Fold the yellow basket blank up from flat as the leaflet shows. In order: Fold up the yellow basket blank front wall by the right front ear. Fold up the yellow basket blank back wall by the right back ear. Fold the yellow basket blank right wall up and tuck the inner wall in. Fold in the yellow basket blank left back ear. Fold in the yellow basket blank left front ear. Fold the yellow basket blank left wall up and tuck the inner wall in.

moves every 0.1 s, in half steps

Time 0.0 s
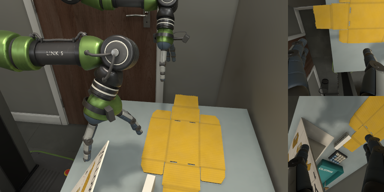C537 R477611352511599498582492556126t500425646i512574647m488574647e399548374 L520610443510599497470500405126t500575645i512426647m488426647e434544476

R497498499 L496498500
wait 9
Lt500502499i500498499m500498499
Lt500510495i500490495m500490495
Lt500520488i500480489m500480489
Lt500524484i500476485m500476485
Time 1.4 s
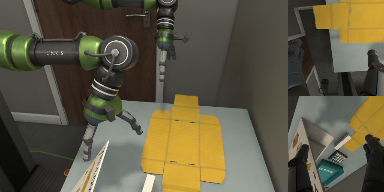C537 R477611352511599498582492556126t500425646i512574647m488574647e399548374 L520610443510599497470500405126t500589638i512413640m488413640e434544476

Lt500519486i500481486m500481486
Li500489491m500489491
Lt500504496
hold
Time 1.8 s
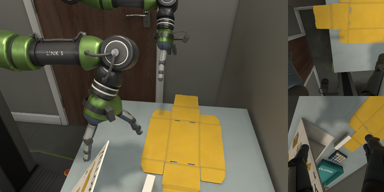C537 R477611352511599498582492556126t500425646i512574647m488574647e399548374 L520610443510599497470500405126t500603627i512398629m488398629e434544476

Rt500501500i500499500m500499500
R498500505500502496500t500509500i500491500m500491500 L497498499
R501502513499504492500t500512500i500488500m500488500 L498498495
R507506521497510484500t500511500i500489500m500489500 L498498490499498498500
R512510532496514477500t500510499i500490499m500490499 L497498488
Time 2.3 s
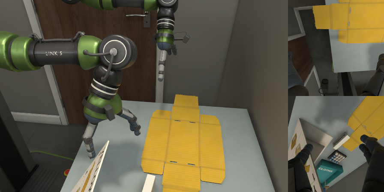C537 R478612354515599497583489554108t500436646i512562647m488562647e397550375 L520610443510599497470500404126t500603627i512398629m488398629e434544476

R515514539498518470500t500511500i500489500m500489500 L496498486501498497500
R518514545498522466500t500511500i500489500m500489500 L495498485501498497500
R517514543499524463500t500512500i500488500m500488500 L494498481
R515514539501526462500t500511497i500489496m500489496 L493498479498498496500
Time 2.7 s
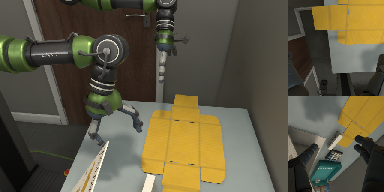C537 R482614361533594492586474544083t500449646i512549647m488549647e392554378 L520610440512599497472501404126t500603627i512398629m488398629e433545475

R511512534501526462500t500511492i500489491m500489491 L495500478
R507512530503526463500t500513486i500487485m500487485 L494500476500498496500
R503508525504528465500t500512487i500488488m500488488 L496500476500498496500
R499506522507528466500t500511491i500489492m500489492 L494500472500496496500
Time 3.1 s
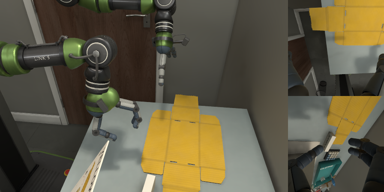C537 R484616366550585486584455530050t500465634i512532633m488532633e384559381 L519610436514599497473501404126t500603627i512398629m488398629e432546473

R496504520507530466500t500510496i500491497m500491497 L493500470
R493504518509530467500t500503497i500498498m500498498 L492500468498496496500
R488502518512530468500t500512495i500491497m500491497 L494500468500496496500
R486500517513530470500t500504498i500498499m500498499 L493500466499496494500
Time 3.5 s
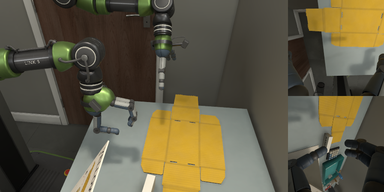C537 R484617370563575480578438513033t500474628i512525630m488525630e375563382 L519611431516599497475501403126t500603627i512398629m488398629e430546471

R482498514513530470500t500510496i500492498m500492498 L493500466499496494500
R480498513514532472500t500498502i500501501m500501501 L492502467499496494500
R477496512516532471500t500497503i500501502m500501502 L492502467500496496500
R475496513518532472500i500503502m500503502 L492502467500496496500
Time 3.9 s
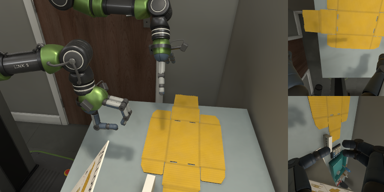C537 R481616372570566473567426493026t500478628i512522630m488522630e367567382 L518611425519598497477502403126t500603627i512398629m488398629e429547469

R473496512519532474500 L492502467500496496500
R470496511520532476500 L490502467499496494500
R466494511521532478500 L490502467499496494500
R463494510521532479500 L490504467498496495500
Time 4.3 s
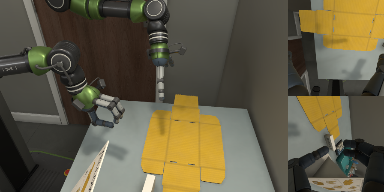C537 R477616374574558466552419473029t500476629i512523631m488523631e358569382 L517612419522598498480503402126t500603627i512398629m488398629e427548467

R461494511524532480500 L489502466498496495500
R460494509524532480500 L489504466500496496500
R458494510527532481500 L488504468500496496500
R456496509527532481500 L488504468500496496500
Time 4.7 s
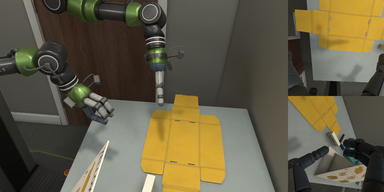C537 R470615375573555460535419453029t500476629i512523631m488523631e349571382 L516613413525597498482503402126t500603627i512398629m488398629e425549464

R454496510528532483500 L488504468499494494500
R453496508527532486500 L487504466499494494500
R452494510529530487500 L485504467499496494500
R452494510529530487500 L486504469499496494500
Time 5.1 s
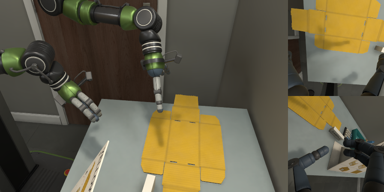C537 R462614377570556456518426435029t500476629i512523631m488523631e340571381 L514614408528596499485503401126t500603627i512398629m488398629e423550462

R450496511530530489500 L486504469499496494500
R448496512530530489500 L486504469499496494500
R447496513533530490500 L484506470499496494500
R447494513533530492500 L483506468499496494500
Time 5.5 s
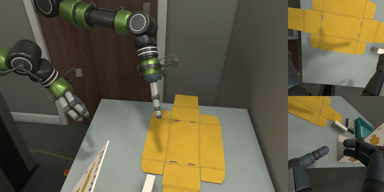C537 R454614379566560454500439421029t500476629i512523631m488523631e331571380 L512615402531595499488503401126t500603627i512398629m488398629e420551460

R447494513534530493500 L484506470499494494500
R446494516532528494500 L484504470
R446494517533528496500 L483506472499494494500
R445494518533528496500 L483506472
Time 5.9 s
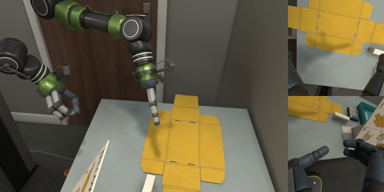C537 R445613381560567456483457411029t500476629i512523631m488523631e322570379 L510616397534594500491504400126t500603627i512398629m488398629e418552458

R445492518536528497500 L483506472499496494500
R444492521536526497500 L485504476498496495500
R445490520537526499500 L484504479498496495500
R444490523536526502500 L485504481500496496500
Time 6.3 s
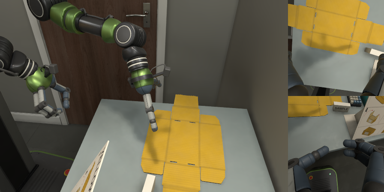C537 R435612384554575462468476408029t500476629i512523631m488523631e314568378 L507617393537593500494503400126t500603627i512398629m488398629e416553457

R443490524537524503500 L486504482500496496500
R443488525537524503500 L488504483
R442486526537524503500 L489504485498498496500
R442484528537524505500 L490502487498498496500
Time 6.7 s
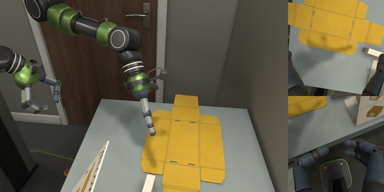C537 R426610389548583472455496411029t500476629i512523631m488523631e305565377 L505618389539592501496503400126t500603627i512398629m488398629e414553455

R442486528536522506500 L489502490
R447486528534520507500 L491502489501498497500
R456488524528516505500 L491502491501498497500
R467490519522512505500 L494500492
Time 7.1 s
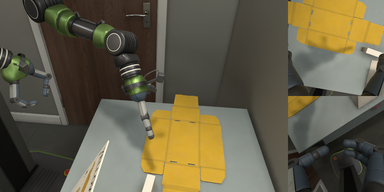C537 R416608393542589484444511418029t500476629i512523631m488523631e298562375 L504619387540591502497503400126t500603627i512398629m488398629e413553454

R479494512514506502500 L494500496
R490496507507504501500
hold
hold
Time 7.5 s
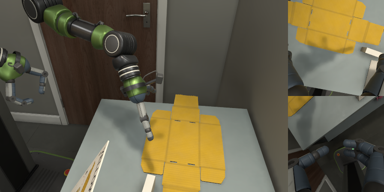C537 R414607395540591488441516421029t500476629i512523631m488523631e295561375 L503619386541591502497503400126t500603627i512398629m488398629e413553454

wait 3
R496500502
L497496503
hold
R497498503
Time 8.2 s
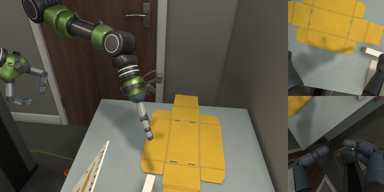C537 R414608395540591488441516421029t500476629i512523631m488523631e295561375 L503619387541591502497503400126t500603627i512398629m488398629e412554454

hold
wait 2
B501501499
B505507496
B512518490
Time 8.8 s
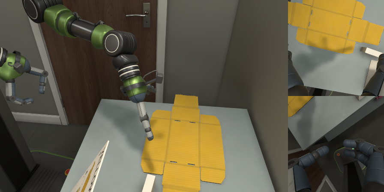C537 R414607395540591488441516421029t500476629i512523631m488523631e296561376 L504618386541591502497504400126t500603627i512398629m488398629e413554455

B521530484
B529540478
B534547474
B536551472
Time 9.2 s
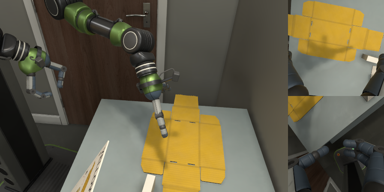C537 R429607404539591485436516425029t500476629i512523631m488523631e308561389 L518619389541591499490503401126t500603627i512398629m488398629e429554462

B536550472
B534546474
B529540477
B522531482
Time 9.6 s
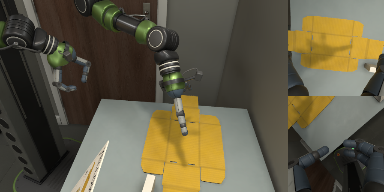C537 R445608411538591482430515430029t500476629i512523631m488523631e323561407 L532619390540591496483503402126t500603627i512398629m488398629e450554469

B514520488
B506509495
hold
hold
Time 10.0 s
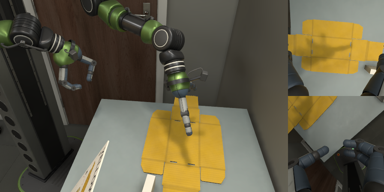C537 R447607412538591482429516431029t500476629i512523631m488523631e327561411 L534619389540591495481503402126t500603627i512398629m488398629e455554471

hold
hold
hold
hold
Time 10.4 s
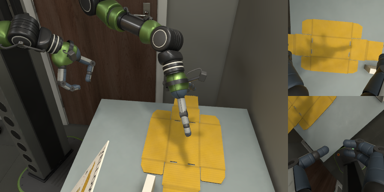C537 R447608411538591482429516431029t500476629i512523631m488523631e327561411 L534619389541591495481504402126t500603627i512398629m488398629e456554470

hold
hold
hold
hold
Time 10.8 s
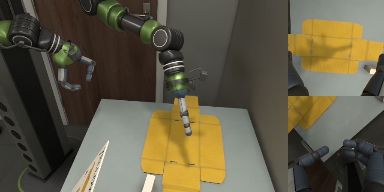C537 R447607412538591482429516431029t500476629i512523631m488523631e327561411 L534619389541591495481503402126t500603627i512398629m488398629e456554471

hold
hold
R499504503 L499502503
R499514503e500516500 L499514503e502514499
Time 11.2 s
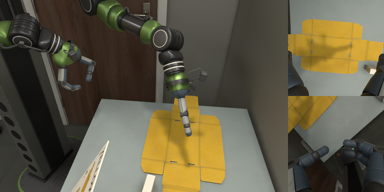C537 R447608412538591482429516431029t500476629i512523631m488523631e327561411 L534619389541591495481503402126t500603627i512398629m488398629e456554471

R497530502e500534500 L497530502e500532500
R497548502e501550502 L497550502e502548499
R498562501e501554502 L498562501e503552498
R499562503e503556501 L498562501e503550498
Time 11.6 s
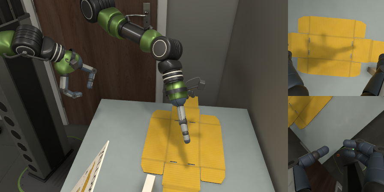C537 R447617412538591482429516431029t500476629i512523631m488523631e327568411 L534628389541591495481504402126t500603627i512398629m488398629e456560471

R501558502e503554501 L499558503e503550498
R499552503e503552501 L499550503e502550499
R498550501e501552502 L499548503e502550499
R497550502e500552500 L498548501e502550499
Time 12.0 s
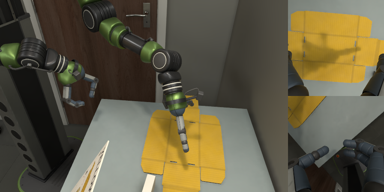C537 R447626412538591482429516431029t500476629i512523631m488523631e327576411 L534637389541591495481503402126t500603627i512398629m488398629e456569470

R497544502e500552500 L498542501e500552500
R499532503e502548499 L498530501e500548500
hold
hold
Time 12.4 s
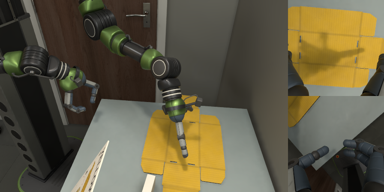C537 R447631412538591482429516431029t500476629i512523631m488523631e327584411 L534642389541591495481503402126t500603627i512398629m488398629e456577471

R498498501
hold
hold
hold
L498516501
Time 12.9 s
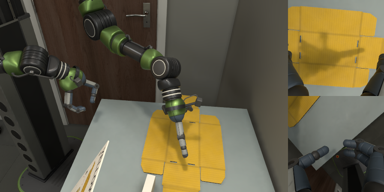C537 R447631412538591482429516431029t500476629i512523631m488523631e327585411 L534642389541591495481503402126t500603627i512398629m488398629e456577471

L498532501
L498554501
L498564501
L498562501
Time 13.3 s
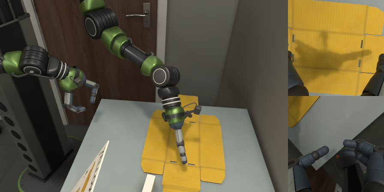C537 R447631412538591482429516431029t500476629i512523631m488523631e327585411 L534652389540591496481504402126t500603627i512398629m488398629e457576469

L498552501
L498530501
hold
hold
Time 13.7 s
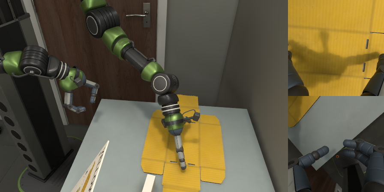C537 R447631412538591482429516431029t500476629i512523631m488523631e327585411 L534657389541591495481503402126t500603627i512398629m488398629e459573467

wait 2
L498502501
L498506501
L498508501
L498508501
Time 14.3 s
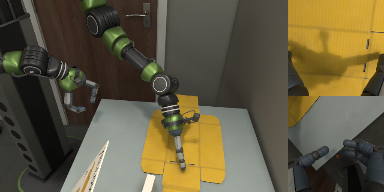C537 R447631412538591482429516431029t500476629i512523631m488523631e327585411 L534658389541591495481503402126t500603627i512398629m488398629e460573466

L499508503
L499508503
L499506503
L498506501
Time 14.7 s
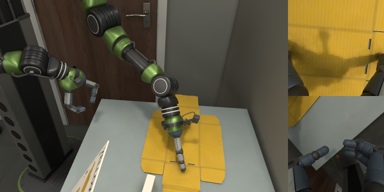C537 R447631412538591482429516431029t500476629i512523631m488523631e327585411 L534660389541591495481504402126t500603627i512398629m488398629e460572466

L498506501
L498506501
hold
hold
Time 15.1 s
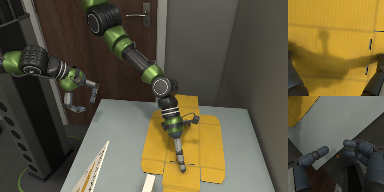C537 R447631412538591482429516431029t500476629i512523631m488523631e327584411 L534660389541591495481503402126t500603626i512398629m488398629e461571465

hold
L498504504
hold
L498506504
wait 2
